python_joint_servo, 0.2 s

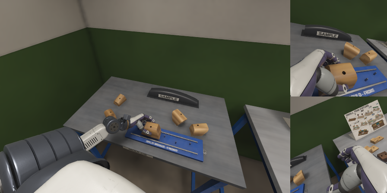R joints -30 59 33 120 88 -43 44, 469 -357 1129, 28 77 -57, 94 -34 0, 82, tips 15 -1 125, 21 95 126, 4 95 125, -12 96 122, -28 96 106. L joints -28 34 9 123 62 -35 35, 425 241 967, 27 -78 -57, -95 -32 -1, 51, tips 15 -12 124, 21 -77 125, 4 -78 126, -12 -78 122, -28 -78 109. Torso joints 817. Base. Camera 117 51 1534, 59 44 -68, 60 -80 0
right.servo_j([-0.524, 1.034, 0.585, 2.100, 1.539, -0.750, 0.763])
right.gripper.move(0.082)
right.move_thumb(0.015, -0.001, 0.125)
right.move_index(0.021, 0.095, 0.126)
right.move_middle(0.004, 0.095, 0.125)
right.move_ring(-0.012, 0.096, 0.122)
right.move_little(-0.028, 0.096, 0.106)
left.servo_j([-0.494, 0.592, 0.156, 2.139, 1.091, -0.606, 0.612])
left.gripper.move(0.051)
left.move_thumb(0.015, -0.012, 0.124)
left.move_index(0.021, -0.077, 0.125)
left.move_middle(0.004, -0.078, 0.126)
left.move_ring(-0.012, -0.078, 0.122)
left.move_little(-0.028, -0.078, 0.109)
torso.move(0.817)
base.move(0.000, 0.000, 0.000)

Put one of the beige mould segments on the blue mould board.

right.servo_j([-0.524, 1.033, 0.585, 2.100, 1.539, -0.750, 0.762])
right.move_ring(-0.013, 0.096, 0.122)
right.move_little(-0.028, 0.097, 0.106)
left.servo_j([-0.493, 0.591, 0.146, 2.123, 1.098, -0.592, 0.594])
left.gripper.move(0.036)
left.move_thumb(0.016, -0.035, 0.121)
left.move_index(0.021, -0.065, 0.123)
left.move_middle(0.004, -0.071, 0.124)
left.move_ring(-0.012, -0.076, 0.121)
left.move_little(-0.028, -0.076, 0.109)
